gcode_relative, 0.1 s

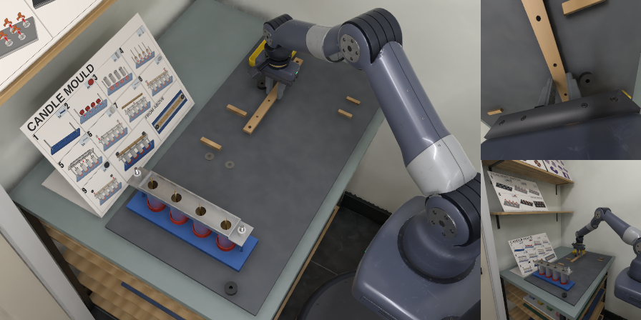R 629 -204 35, 0 0 -100, 99 13 0, 23. Base. Camera 102 642 1166, 34 -44 -83, -79 -62 1

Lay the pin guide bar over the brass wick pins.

G91 G1 X-1.9 Y11.3 Z11.5 A0.0 B0.0 C2.4 S13.0
